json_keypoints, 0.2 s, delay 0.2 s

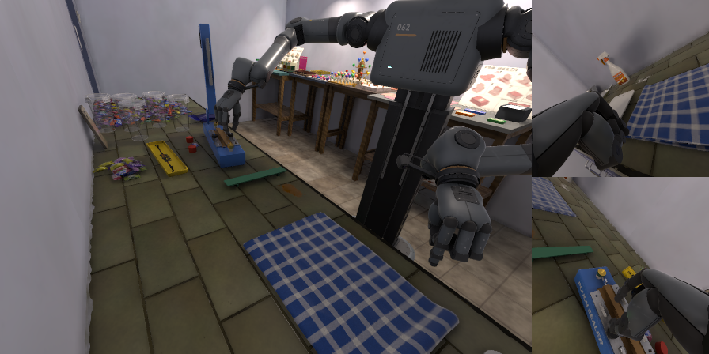R 494 -459 97, 0 1 -100, 99 15 0, 16, tips 17 23 124, 26 69 125, 6 44 74, -13 40 66. L 599 253 72, 31 15 -94, -85 -40 -34, 0, tips 24 -44 81, 24 -47 124, 6 -44 75, -13 -41 67. Base. Camera 1031 228 395, -64 -59 -50, -69 72 4
{"right": {"points": [494.1, -460.7, 216.6, 475.9, -462.0, 96.6, 511.9, -456.5, 96.7], "thumb": [16.7, 23.5, 123.6], "index": [25.5, 69.2, 124.9], "middle": [5.6, 43.6, 74.5], "ring": [-13.1, 39.9, 66.3]}, "left": {"points": [562.4, 234.5, 184.7, 590.6, 248.7, 68.5, 607.6, 256.6, 75.3], "thumb": [23.7, -43.6, 80.8], "index": [23.5, -47.4, 123.9], "middle": [5.6, -44.1, 74.8], "ring": [-13.1, -40.7, 66.7]}, "base": [0.0, 0.0, 0.000]}

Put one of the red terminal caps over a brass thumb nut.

{"right": {"points": [478.4, -483.1, 207.5, 462.9, -490.4, 87.3, 495.2, -473.2, 87.7], "thumb": [16.8, 23.6, 123.1], "index": [25.2, 69.9, 125.1], "middle": [5.6, 43.6, 74.6], "ring": [-13.3, 40.0, 65.6]}, "left": {"points": [562.9, 234.8, 184.3, 590.9, 248.9, 68.0, 608.0, 256.9, 74.8], "thumb": [23.7, -44.0, 80.9], "index": [23.3, -46.8, 123.9], "middle": [5.6, -43.9, 75.4], "ring": [-13.5, -40.7, 66.6]}}
